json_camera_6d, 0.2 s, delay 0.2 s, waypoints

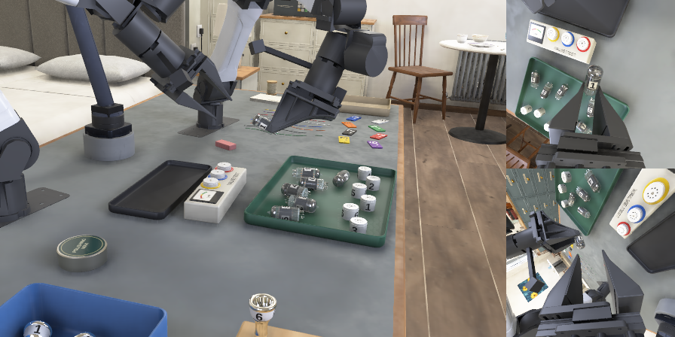R -58 -107 860, 62 54 57, -65 76 -2, 38. L 36 -76 926, -43 90 5, 5 -3 100, 21. Camera 344, 4 -94 -34
{"right": {"position": [-0.058, -0.107, 0.860], "rotation": [0.447, 0.354, -0.821, -0.648, 0.761, -0.024], "gripper": 0.038}, "left": {"position": [0.036, -0.076, 0.926], "rotation": [-0.902, -0.431, 0.034, 0.051, -0.029, 0.998], "gripper": 0.021}}

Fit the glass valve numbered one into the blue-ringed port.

{"right": {"position": [-0.047, -0.108, 0.890], "rotation": [0.450, 0.356, -0.819, -0.622, 0.783, -0.001], "gripper": 0.038}, "left": {"position": [0.002, -0.088, 0.913], "rotation": [-0.843, -0.530, -0.091, -0.069, -0.062, 0.996], "gripper": 0.011}}
